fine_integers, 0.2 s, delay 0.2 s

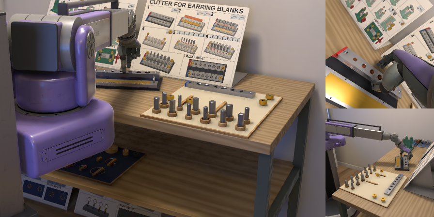R 701 487 54, -1 -2 -100, 77 63 -1, 47, tips 15 16 122, 24 78 123, 7 79 122, -9 31 78, -18 32 70. Base. Camera -544 -895 626, 67 64 -37, 69 -72 1
70087,48680,5425,13449,28362,-271,4731,1475,1641,12187,2405,7835,12311,668,7907,12245,-856,3130,7846,-1815,3217,7034,0,0,0

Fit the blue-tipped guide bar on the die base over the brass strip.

72762,42820,6714,14459,27876,-211,4772,1483,1608,12190,2403,7857,12311,664,7865,12242,-854,3104,7780,-1767,3268,7046,0,0,0
